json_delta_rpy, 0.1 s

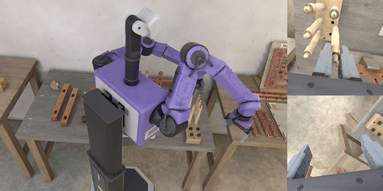R 353 -415 389, 0 0 -100, 0 100 0, 94. L 531 -53 266, 1 0 -100, -71 71 -1, 17. Base. Camera -478 -581 1276, 52 49 -69, 73 -68 7

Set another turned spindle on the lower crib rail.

{"left": {"position": {"x": -6.2, "y": 25.2, "z": 6.9}, "grip": 0.00}}
